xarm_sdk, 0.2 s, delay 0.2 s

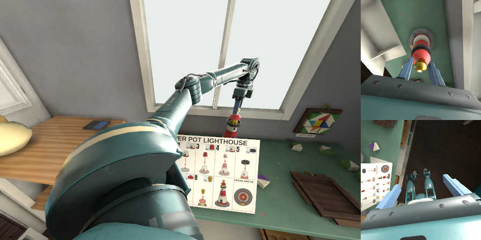R 403 -105 442, 0 0 -100, 0 -100 0, 110. L 557 461 307, -1 -1 -100, 89 45 -2, 39. Base. Head 65 31. Camera 67 82 582, 36 78 -52, 91 -42 0
right.set_servo_cartesian([403.1, -105.0, 441.8, -180.0, 0.0, 0.0])
right.set_gripper_position(850)
left.set_servo_cartesian([556.9, 460.6, 307.0, -179.1, 0.1, 116.6])
left.set_gripper_position(304)
base.move(0.0, 0.0, 0.0)
head.move(65.3, 31.3)

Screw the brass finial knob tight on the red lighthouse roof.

right.set_servo_cartesian([403.0, -104.9, 442.0, -180.0, 0.0, 0.0])
left.set_servo_cartesian([556.6, 461.0, 306.8, -179.2, 0.2, 133.9])
left.set_gripper_position(211)
base.move(0.1, -0.1, 0.0)
